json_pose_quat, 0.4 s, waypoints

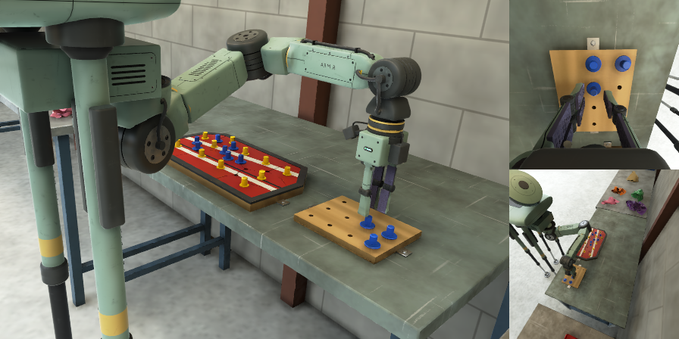R 577 -281 69, 0 1 -100, -100 1 0, 32. Base. Camera -132 -711 446, 63 68 -37, 75 -66 6
{"arm": {"position": [0.577, -0.281, 0.069], "rotation": [0.002, -0.703, 0.712, 0.003], "gripper": 0.032}, "base": [0.000, 0.000, 0.000]}

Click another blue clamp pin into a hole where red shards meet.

{"arm": {"position": [0.577, -0.280, 0.056], "rotation": [0.000, -0.703, 0.711, 0.001], "gripper": 0.027}}
